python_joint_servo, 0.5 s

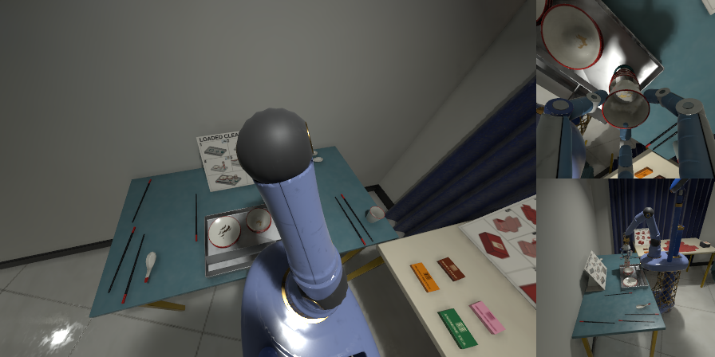R joints -48 23 -62 134 31 39 41, 376 -44 966, 0 -1 -100, 20 -98 1, 57, tips 0 -36 146, 32 18 146, -32 19 146. Torso joints 582. Base. Camera 14 134 1601, 61 -14 -78, -23 -97 0
arm.servo_j([-0.830, 0.394, -1.075, 2.335, 0.545, 0.679, 0.718])
arm.gripper.move(0.057)
arm.move_thumb(0.000, -0.036, 0.146)
arm.move_index(0.032, 0.018, 0.146)
arm.move_middle(-0.032, 0.019, 0.146)
torso.move(0.582)
base.move(0.000, 0.000, 0.000)

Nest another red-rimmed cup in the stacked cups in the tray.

arm.servo_j([-0.648, 0.498, -0.865, 2.373, 0.737, 0.542, 0.557])
arm.gripper.move(0.042)
arm.move_thumb(0.000, -0.024, 0.143)
arm.move_index(0.016, 0.012, 0.142)
arm.move_middle(-0.017, 0.009, 0.142)
